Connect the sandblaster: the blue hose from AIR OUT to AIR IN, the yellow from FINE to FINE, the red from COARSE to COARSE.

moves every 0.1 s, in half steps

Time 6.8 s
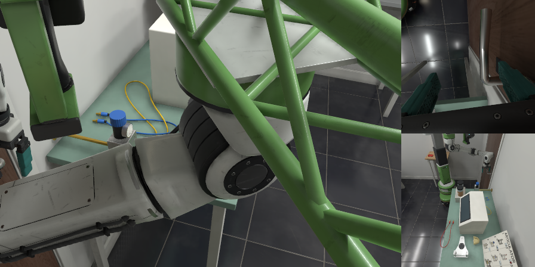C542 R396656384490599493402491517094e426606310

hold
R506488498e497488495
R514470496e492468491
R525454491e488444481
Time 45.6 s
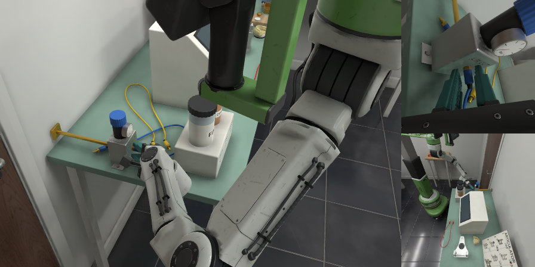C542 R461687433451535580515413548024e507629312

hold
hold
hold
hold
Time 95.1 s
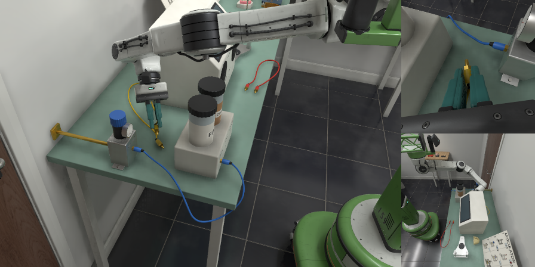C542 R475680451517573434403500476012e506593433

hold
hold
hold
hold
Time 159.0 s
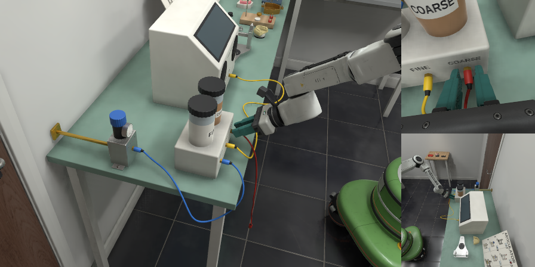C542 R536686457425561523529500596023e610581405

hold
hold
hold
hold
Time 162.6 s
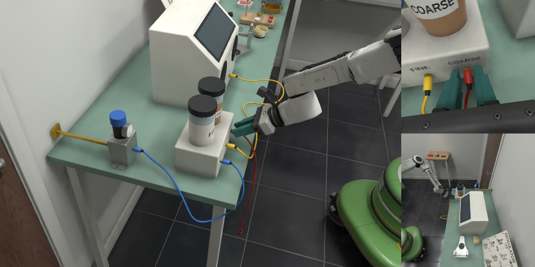C542 R536686457425561523529500596023e610581405

hold
hold
hold
hold
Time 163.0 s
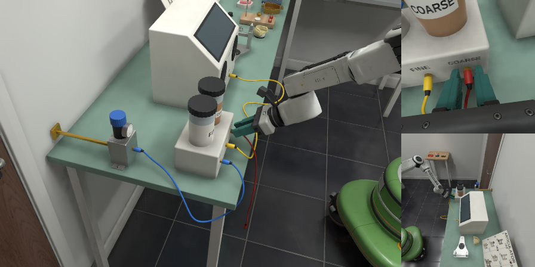C542 R536686457425561523529500596023e610581405

hold
hold
hold
hold
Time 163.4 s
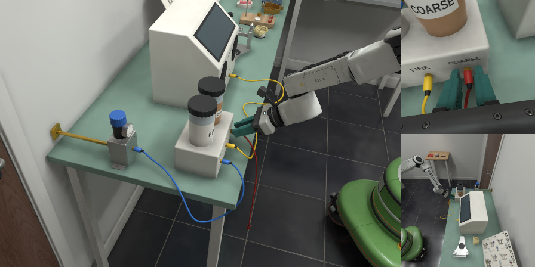C542 R536686457425561523529500596023e610581405

hold
hold
hold
hold
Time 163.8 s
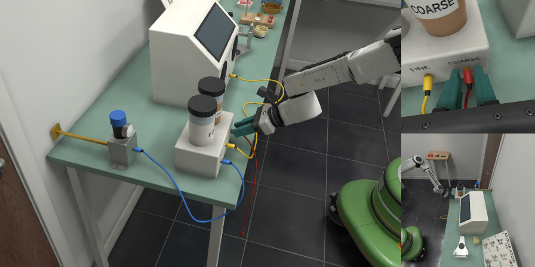C542 R536686457425561523529500596023e610581405

hold
hold
hold
hold
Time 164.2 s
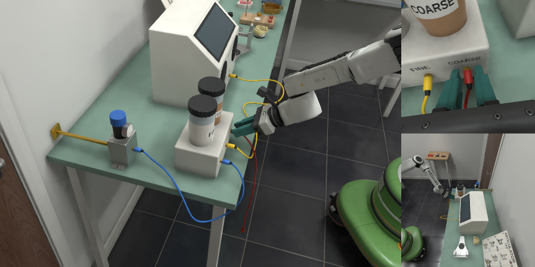C542 R536686457425561523529500596023e610581405

hold
hold
hold
hold
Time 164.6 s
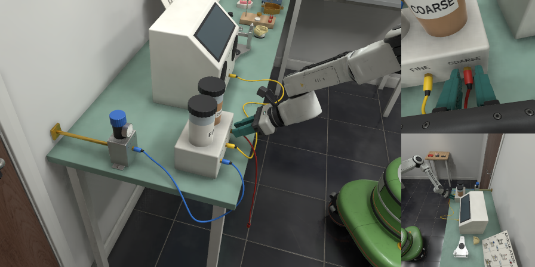C542 R536686457425561523529500596023e610581405

hold
hold
hold
hold
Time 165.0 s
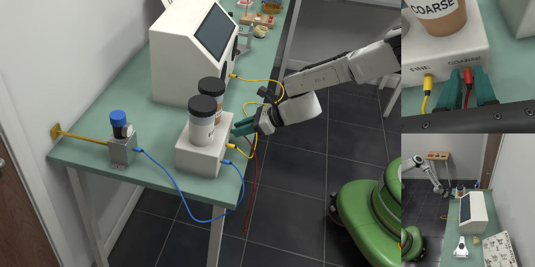C542 R536686457425561523529500596023e610581405

hold
hold
hold
hold
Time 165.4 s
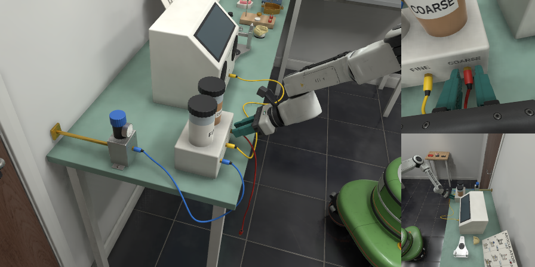C542 R536686457425561523529500596023e610581405

hold
hold
hold
hold
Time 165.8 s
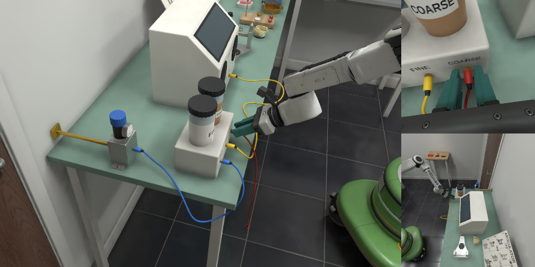C542 R536686457425561523529500596023e610581405

hold
hold
hold
hold
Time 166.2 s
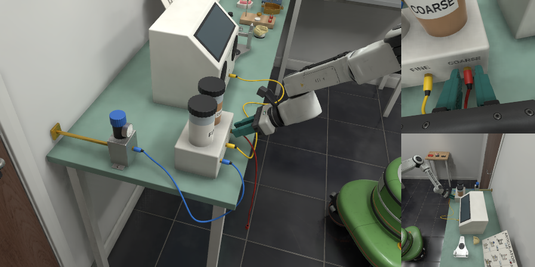C542 R536686457425561523529500596023e610581405

hold
hold
hold
hold
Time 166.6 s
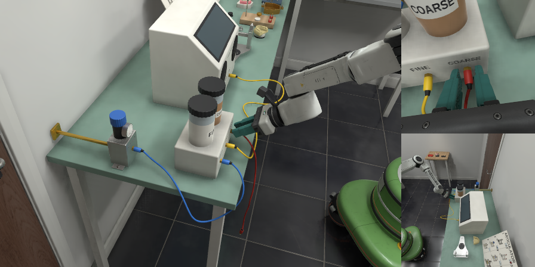C542 R536686457425561523529500596023e610581405

hold
hold
hold
hold
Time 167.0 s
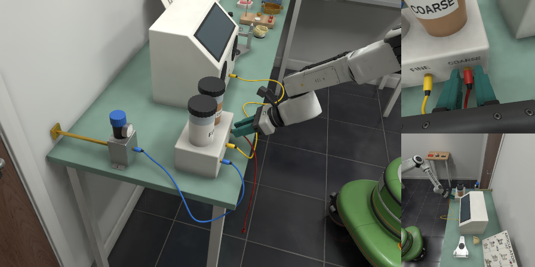C542 R536686457425561523529500596023e610581405

hold
hold
hold
hold
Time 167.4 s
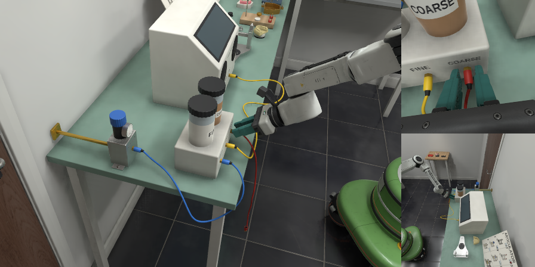C542 R536686457425561523529500596023e610581405

hold
hold
hold
hold
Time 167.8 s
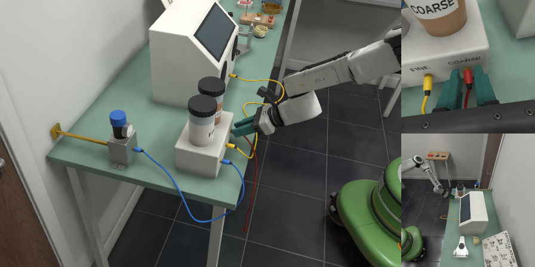C542 R536686457425561523529500596023e610581405

hold
hold
hold
Re506504494
Re522522482
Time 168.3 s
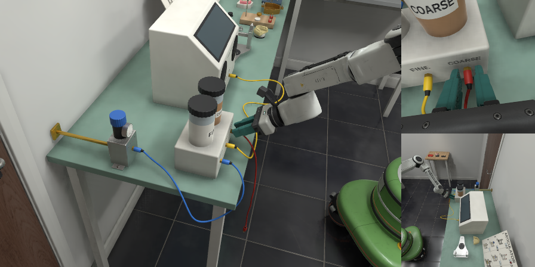C542 R536686457425561523529500596023e611581405

Re536534470
Re540540470
Re539544475
Re540544477
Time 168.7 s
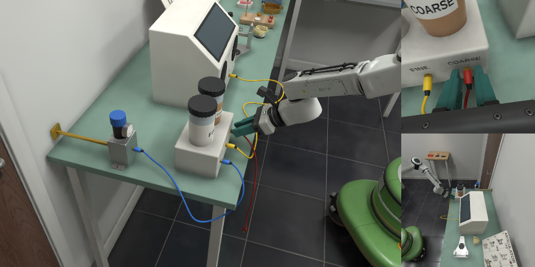C542 R536686457425562523529500596023e618589399

Re539544480
Re540544482
Re537548488
R502498499e539548490
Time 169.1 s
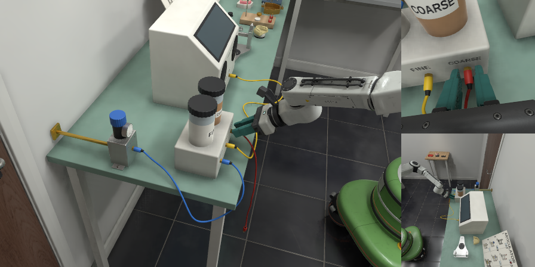C542 R536686457425562523529500596023e627598396

R510484496e538528485
R519466493e534494479
R539452490499500498500e534464471
R558446483497500495517e541450467
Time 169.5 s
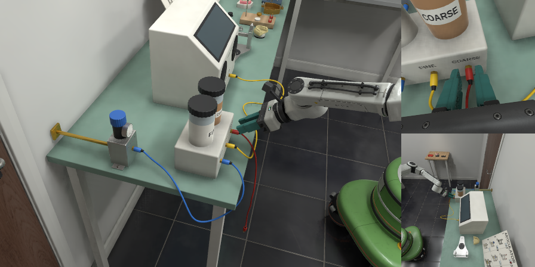C542 R541680456425562523529500596023e634599392

R577462475496500490500
R589486472497500488500e558460468
R595502471496500486500e570482472
R592506470495500484500e583500474
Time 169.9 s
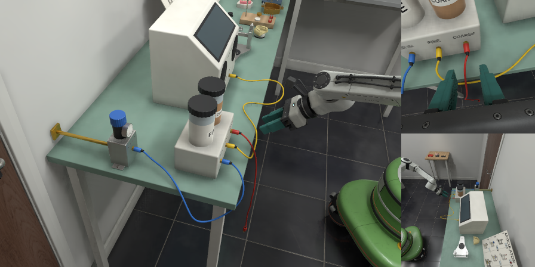C542 R559675450430568521529500596041e647591385

R577506475496500486500e576512483
R558506483498500489500e559510489
R534504490498500494500e532502494
R514502496e511498498
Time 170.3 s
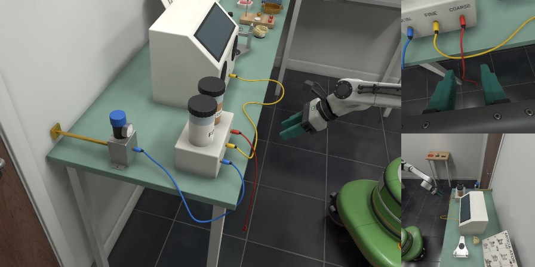C542 R571676446435574519529500596040e660593382

Re500498500
hold
hold
R500502500
R500510500e500512500
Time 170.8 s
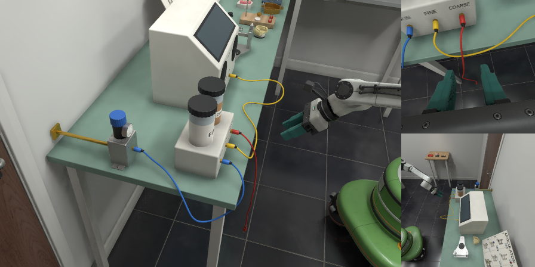C542 R572677446436574519529500596040e660592382

R500522500e500524500
R500530500e500534500
R500538500e500540500
R500546500e500548500
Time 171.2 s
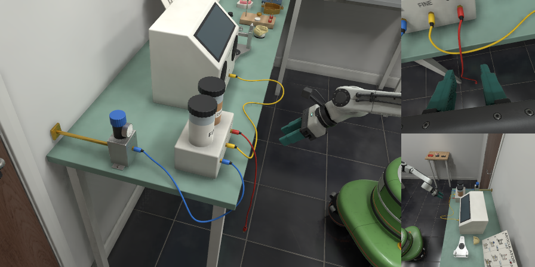C542 R572683446436574519529500596040e660599382

R500554500e498552501
R501556502e498554501
R501552502e498552501
R500546500e500548500
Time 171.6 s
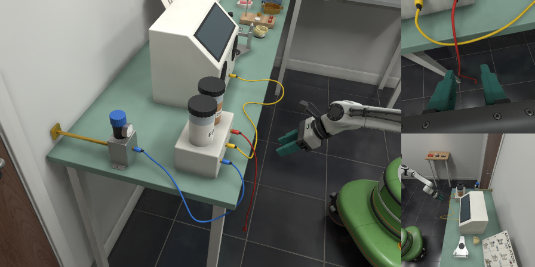C542 R572695446436574519529500596040e660610382

R500546500e500548500
R500546500e500546500
R500546500e500546500
R500544500e500544500
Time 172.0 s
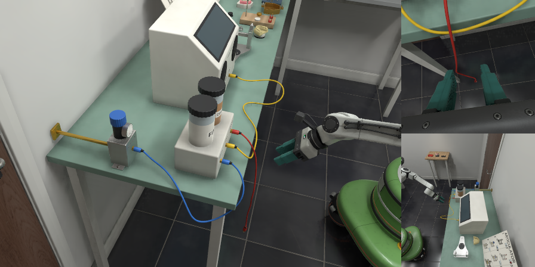C542 R572705446436574519529500596040e660620383

R500540500e500542500
R500540500e500542500
R500542500e500544500
R500544500e500544500
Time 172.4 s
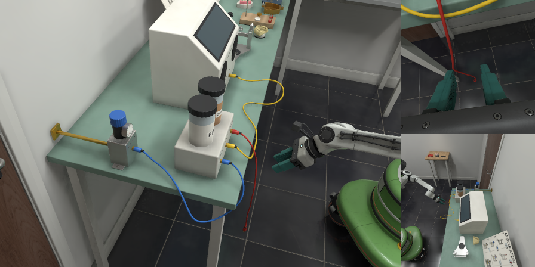C542 R572714446436574519529500596040e660630382

R500542500e500542500
R500540500e500542500
R500542500e500544500
R500544500e500544500
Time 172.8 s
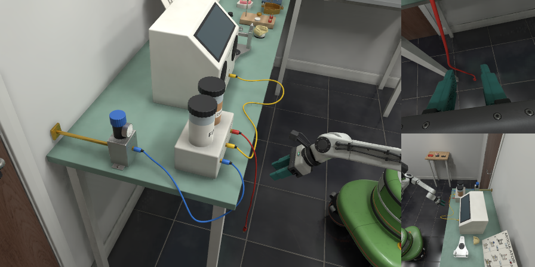C542 R572723446436574519529500596040e660639382

R501542502e500542500
R501540502e500540500
R500538500e500538500
R500534500e500536500
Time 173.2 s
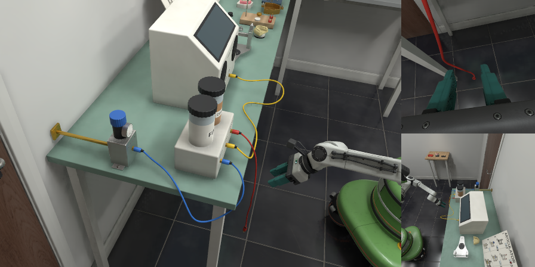C542 R572732446436574519529500596040e660648383

R500528500e499530498
R502518499e501522497
R500508500e499508498
Re500502500
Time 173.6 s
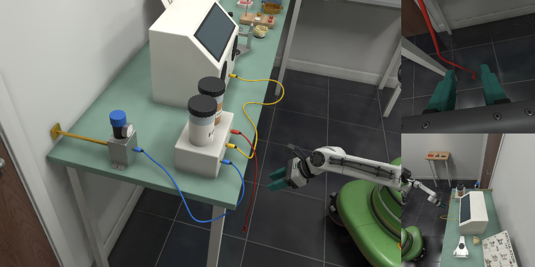C542 R572736446436574519529500596040e660652382

hold
hold
hold
R502506499505494497493
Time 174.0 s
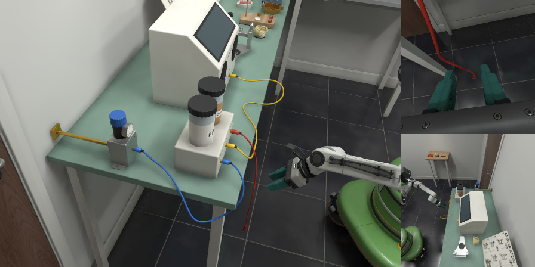C542 R572736446436574519529500596040e660652382

R502514496512486493500
R504522495516480488500
R506526494519476486500
R506528494522474486500
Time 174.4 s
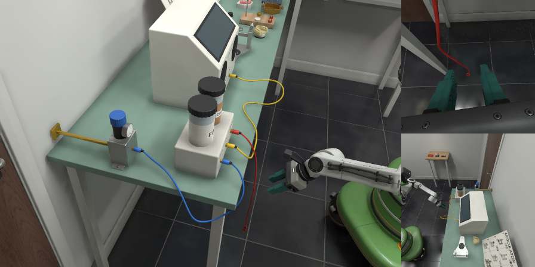C542 R572740445439577519515488598035e661656383

R505530492522472486500e518536505
R506530494522472486500
R505528492522472486500
R505528492522472486500
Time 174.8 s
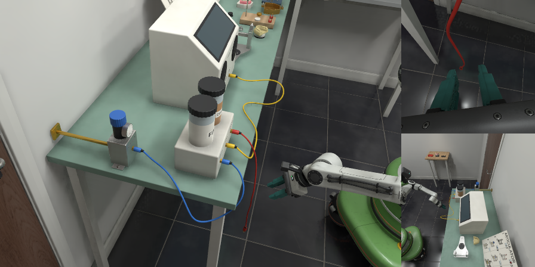C542 R573747444443580520493471595033e664663384

R506528494524474485500
R506528494524474485500
R506530494521474484500
R506530494521474484500
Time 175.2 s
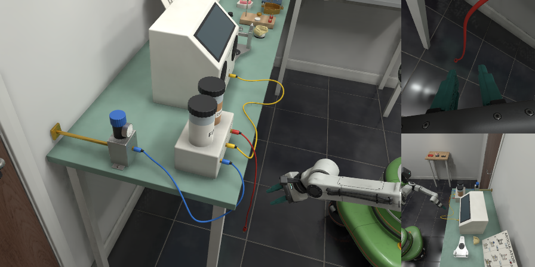C542 R575753442448582523471458586033e665667385

R505528492522472486500e513528509
R504526495522472486500e514530510
R504526495522472486500e511528510
R504528495522474486500e508524509
